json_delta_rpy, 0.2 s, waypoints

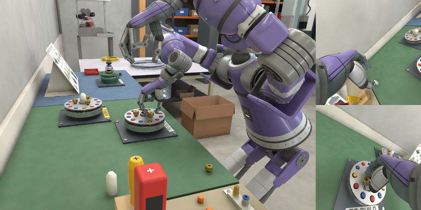R 464 -40 95, 0 0 -100, 94 -35 0, 28, tips 15 25 124, 24 68 125, 6 69 125, -10 40 66. L 556 203 342, 0 0 -100, -98 19 0, 44, tips 15 -17 124, 24 -77 126, 6 -76 125, -10 -40 66. Base. Camera 702 799 436, -28 -90 -34, -96 29 2

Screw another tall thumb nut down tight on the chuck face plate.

{"right": {"position": {"x": 0.0, "y": -0.4, "z": -0.1}, "rotation": {"roll": 0.0, "pitch": 0.3, "yaw": 27.0}, "grip": 0.29, "thumb": {"thumb_x": 0.2, "thumb_y": -0.4, "thumb_z": 0.1}, "index": {"index_x": 0.0, "index_y": -0.5, "index_z": 0.0}, "middle": {"middle_x": 0.0, "middle_y": -0.1, "middle_z": 0.0}, "ring": {"ring_x": 0.0, "ring_y": 0.1, "ring_z": -0.5}}, "left": {"position": {"x": -0.1, "y": 0.1, "z": 0.3}, "thumb": {"thumb_x": 0.0, "thumb_y": -0.1, "thumb_z": 0.0}, "middle": {"middle_x": 0.0, "middle_y": 0.2, "middle_z": 0.0}, "ring": {"ring_x": 0.0, "ring_y": 0.0, "ring_z": 0.1}}, "base": {"forward": 0.0, "left": -0.2, "turn_left": 0.0}}
